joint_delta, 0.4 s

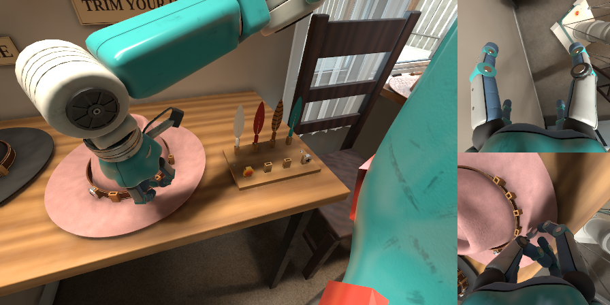R joints 60 34 -83 106 50 -91 -46, 396 -158 72, 20 -23 -95, -64 70 -31, 0, tips 0 23 85, 17 0 124, 0 18 123, -19 0 124. L joints 62 93 -36 113 -72 106 -50, 362 415 415, 0 0 -100, 0 -100 0, 126, tips 0 73 123, 73 0 123, 0 -73 123, -73 0 123. Torso joints 527. Base. Head -50 40. Camera 131 -65 351, 49 -58 -65, -76 -65 0

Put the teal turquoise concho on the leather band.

R534358520277520520463500t500500499i493500497m500499500r508500497 L501500500500500501501500 B500500500 E500500
